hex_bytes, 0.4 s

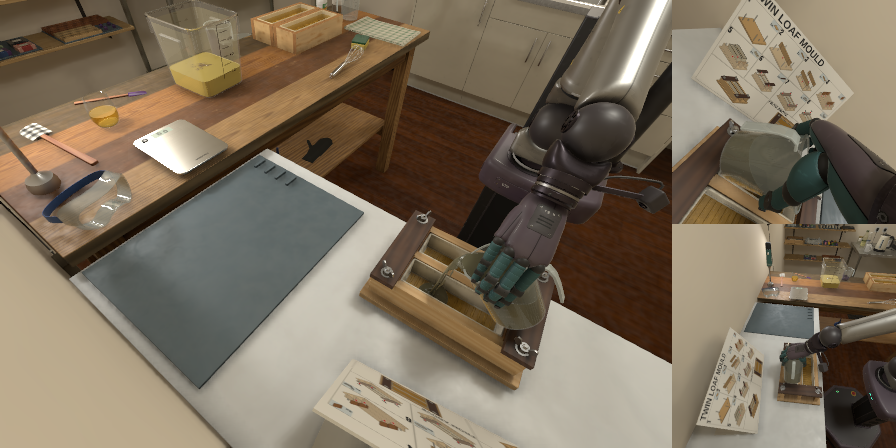R 295 433 275, -9 100 4, -52 -1 -85, 84, tips 18 -3 125, 21 97 126, 3 96 126, -13 95 121, -28 91 108. Base. Camera 625, 4 76 65, 100 -5 0

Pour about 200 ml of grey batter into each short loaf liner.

7ED80781C7F88C080746D800800800800800800800800800800800800800800800800800800
